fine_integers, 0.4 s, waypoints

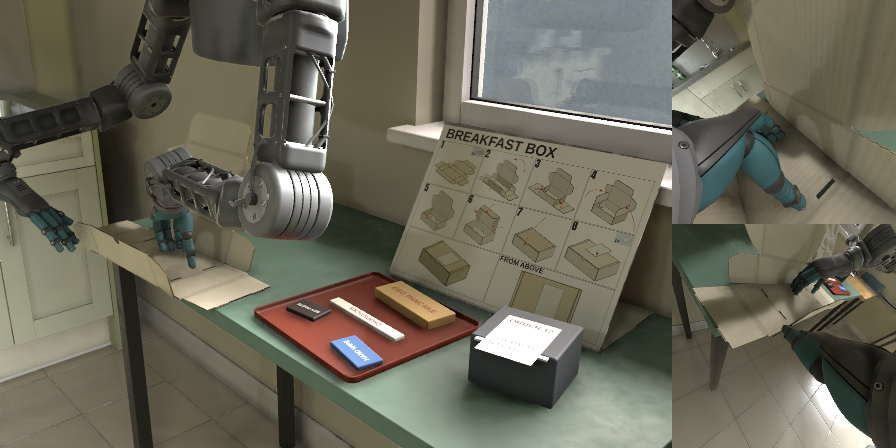R 356 -350 819, 6 -10 -99, -61 79 -12, 30, tips 56 104 74, 27 144 97, 4 153 102, -18 145 97. L 116 -118 825, -12 0 -99, 4 100 0, 90, tips 14 6 124, 21 -100 126, 4 -99 126, -13 -101 122. Base. Camera 507 1123 1330, -48 -81 -33, -86 51 0
35584,-35012,81875,-10028,29403,-1770,2959,5551,10404,7433,2674,14377,9700,423,15349,10173,-1764,14484,9714,11556,-11771,82499,-626,-30199,27,9023,1448,569,12446,2105,-9974,12562,419,-9935,12558,-1267,-10071,12214,0,0,0

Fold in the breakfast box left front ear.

35695,-35076,81901,-10024,29398,-1781,2981,5552,10405,7429,2681,14378,9709,486,15322,10175,-1746,14431,9783,15044,-10032,86966,-3157,-30982,-2658,9600,1479,1201,12341,2102,-10591,12486,413,-10607,12547,-1266,-10699,12204,0,-5,-1
